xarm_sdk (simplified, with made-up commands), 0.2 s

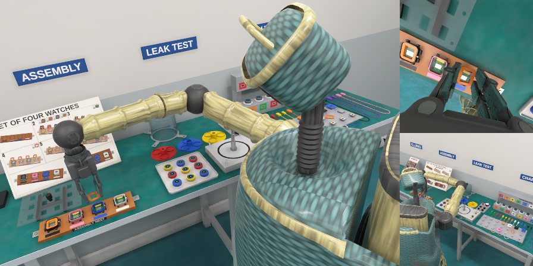R 709 148 853, 0 -1 -100, -34 -94 1, 33. Base. Camera -86 484 1459, 56 -67 -49, -80 -59 -11
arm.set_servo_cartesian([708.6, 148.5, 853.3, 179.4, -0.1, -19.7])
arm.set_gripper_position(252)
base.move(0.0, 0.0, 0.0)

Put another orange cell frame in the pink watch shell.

arm.set_servo_cartesian([715.2, 188.4, 843.0, 179.9, -0.6, -24.7])
arm.set_gripper_position(223)
